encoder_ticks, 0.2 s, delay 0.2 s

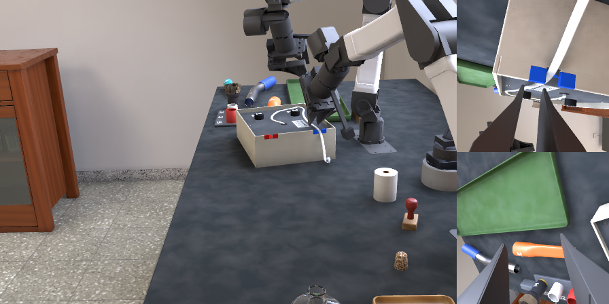R joints -25 -5 105 83 123 -7, 194 -471 173, -26 -47 -84, 22 82 -53, 60. L joints 71 31 84 16 83 -6, 230 -232 88, 14 -75 -65, 98 17 1, 20. Camera 537 1012 478, -7 -94 -34, -99 9 -5
1758,1987,3245,2988,3444,1965,60,2853,2401,3006,2227,2997,1975,20

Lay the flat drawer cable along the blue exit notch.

1758,1987,3245,2988,3444,1965,60,2853,2401,3026,2198,2996,1975,20
